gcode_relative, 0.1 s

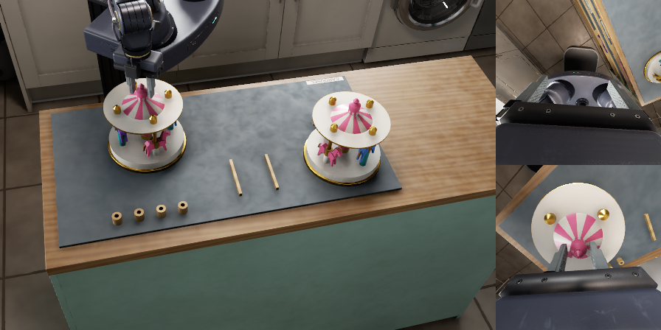R 248 -484 210, 0 0 -100, 99 15 0, 40. L 304 55 423, 0 0 -100, 0 -100 0, 110. Base. Camera 919 -1418 1276, -24 60 -76, 90 42 6

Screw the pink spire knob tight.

T1 G91 G1 X0.0 Y0.0 Z0.0 A0.1 B0.0 C3.3 S0.0
